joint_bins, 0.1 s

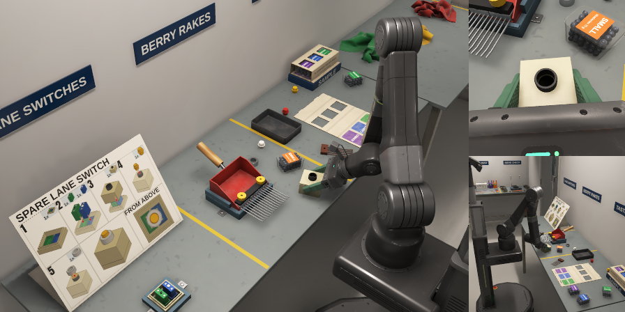R joints 45 47 124 106 48 11, 392 -84 32, 72 29 -63, 38 -93 0, 68. Torso joints 437. Base. Camera -202 979 1183, 49 -57 -66, -76 -65 0

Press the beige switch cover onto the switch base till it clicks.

127 124 128 126 127 132 136 128 128 128 128
